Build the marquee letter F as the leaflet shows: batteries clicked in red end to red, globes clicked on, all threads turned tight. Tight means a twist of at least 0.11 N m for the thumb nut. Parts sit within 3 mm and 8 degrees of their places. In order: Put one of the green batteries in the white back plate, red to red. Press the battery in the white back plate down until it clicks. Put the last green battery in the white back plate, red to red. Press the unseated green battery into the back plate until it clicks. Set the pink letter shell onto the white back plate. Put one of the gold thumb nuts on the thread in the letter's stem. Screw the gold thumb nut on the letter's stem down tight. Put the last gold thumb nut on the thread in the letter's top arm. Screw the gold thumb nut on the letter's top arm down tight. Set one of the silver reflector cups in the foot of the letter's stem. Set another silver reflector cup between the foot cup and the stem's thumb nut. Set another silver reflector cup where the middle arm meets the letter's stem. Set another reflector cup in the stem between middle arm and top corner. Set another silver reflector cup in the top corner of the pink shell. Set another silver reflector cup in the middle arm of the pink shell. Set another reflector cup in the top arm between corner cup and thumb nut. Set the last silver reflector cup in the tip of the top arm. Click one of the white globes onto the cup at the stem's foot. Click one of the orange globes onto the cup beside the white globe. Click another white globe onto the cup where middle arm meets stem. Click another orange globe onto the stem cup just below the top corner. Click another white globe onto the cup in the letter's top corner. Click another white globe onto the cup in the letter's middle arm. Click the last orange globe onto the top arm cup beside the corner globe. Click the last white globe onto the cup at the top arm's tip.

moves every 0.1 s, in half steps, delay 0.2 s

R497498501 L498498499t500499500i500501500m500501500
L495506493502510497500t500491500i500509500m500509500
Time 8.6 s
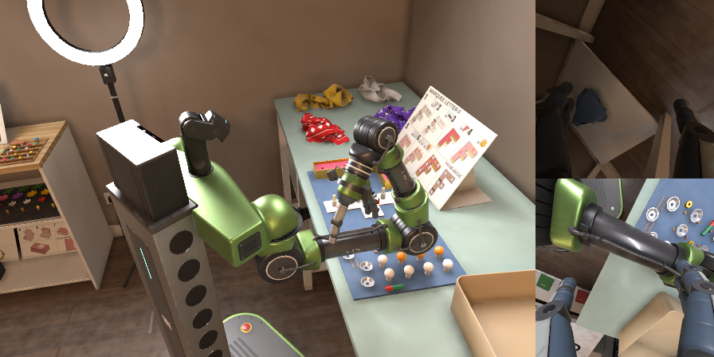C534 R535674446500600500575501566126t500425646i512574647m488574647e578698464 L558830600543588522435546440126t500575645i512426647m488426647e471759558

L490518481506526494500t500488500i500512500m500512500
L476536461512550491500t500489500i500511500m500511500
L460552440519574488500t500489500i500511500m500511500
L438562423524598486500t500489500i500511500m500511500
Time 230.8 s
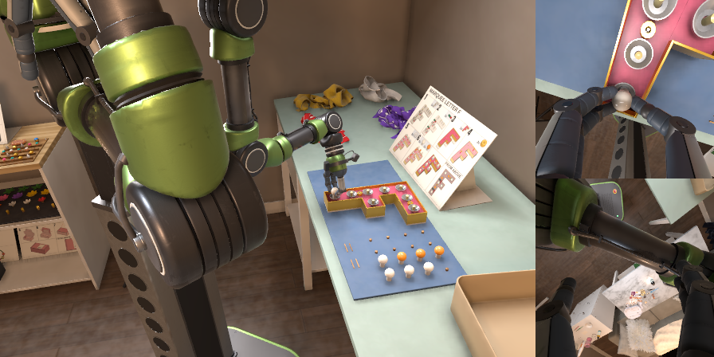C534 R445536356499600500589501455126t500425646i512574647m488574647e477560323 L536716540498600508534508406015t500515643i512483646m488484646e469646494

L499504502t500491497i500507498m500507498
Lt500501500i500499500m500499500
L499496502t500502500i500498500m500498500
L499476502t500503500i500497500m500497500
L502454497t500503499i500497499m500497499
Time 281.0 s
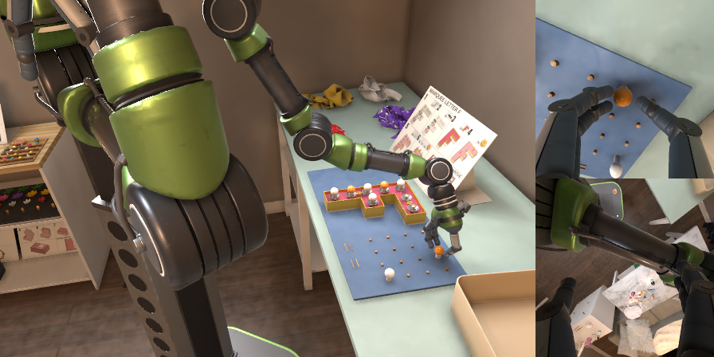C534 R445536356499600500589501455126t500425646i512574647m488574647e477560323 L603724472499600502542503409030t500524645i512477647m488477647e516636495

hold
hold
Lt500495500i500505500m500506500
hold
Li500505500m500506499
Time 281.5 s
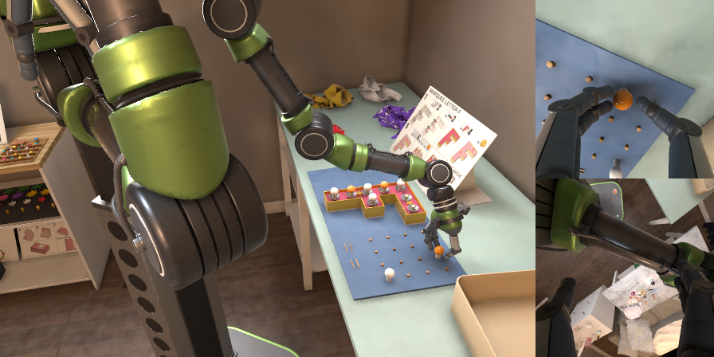C534 R445536356499600500589501455126t500425646i512574647m488574647e477560323 L603725472499600502542502409030t500524645i512477647m488477647e517636495

Lt500495500i500505500m500506499
Li500505500m500506500
Lt500499500i500501500m500501500
Lt500489495i500509496m500508496
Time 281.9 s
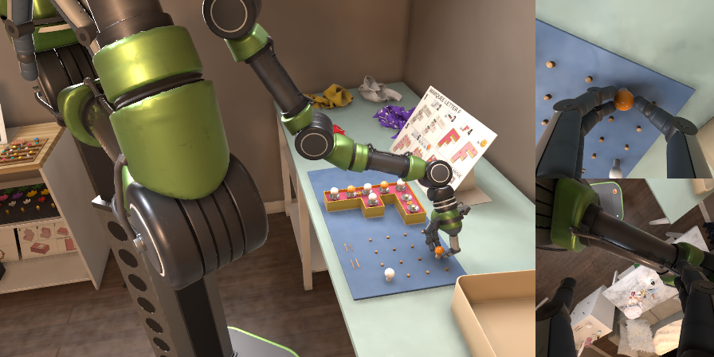C534 R445536356499600500589501455126t500425646i512574647m488574647e477560323 L603725472499600502542502409019t500519646i512483647m488483647e517636495

Lt500478489i500517492m500517492
Lt500471484i500523489m500523489
hold
L497486501
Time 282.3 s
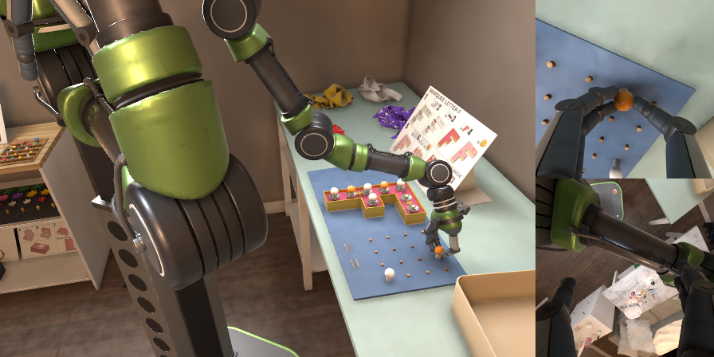C534 R445536356499600500589501455126t500425646i512574647m488574647e477560323 L603725472499600502542502409015t500516644i512484646m488484646e517636495

L497466501t500475487i500523490
L496444519
L492428551
L483430590
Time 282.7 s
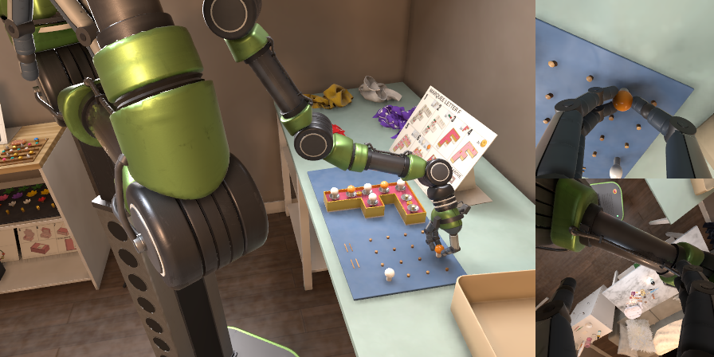C534 R445536356499600500589501455126t500425646i512574647m488574647e477560323 L603722472499600502542502409014t500515644i512484646m488484646e514637495

L479444622
L476462643
L475474652
L473484655
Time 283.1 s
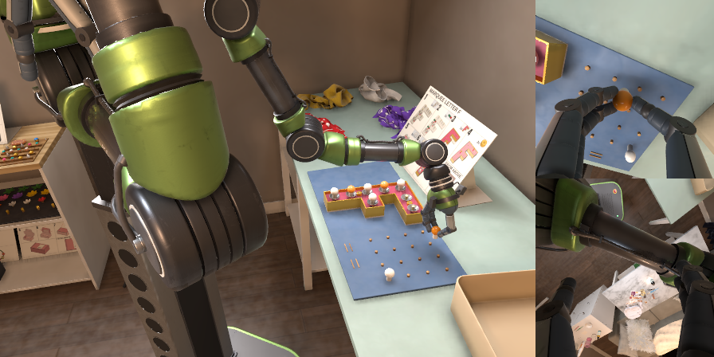C534 R445536356499600500589501455126t500425646i512574647m488574647e477560323 L601712486500600502542502409014t500515644i512484646m488484646e509640500

L475488656
L475492649
L476494638
L478498614
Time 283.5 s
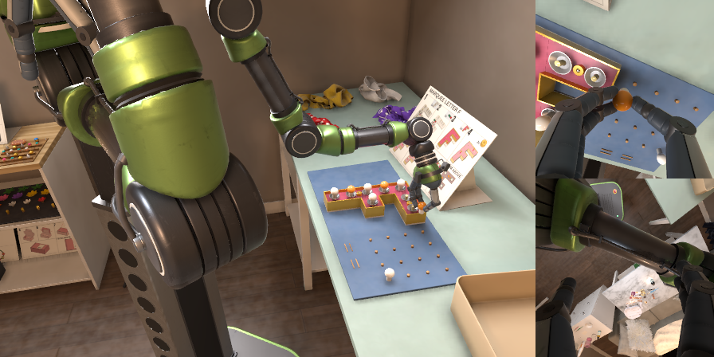C534 R445536356499600500589501455126t500425646i512574647m488574647e477560323 L598709511499600502542502409014t500515644i512484646m488484646e508640508

L484498588
L491498557
hold
L496498511
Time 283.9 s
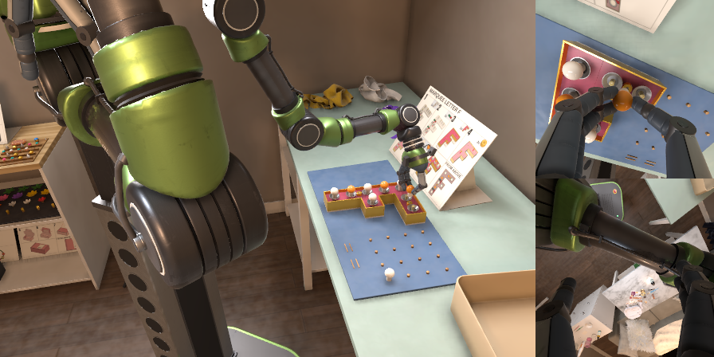C534 R445536356499600500589501455126t500425646i512574647m488574647e477560323 L596709529499600502542502409014t500515644i512484646m488484646e509638513

hold
hold
hold
Lt500475488i500524489m500523489
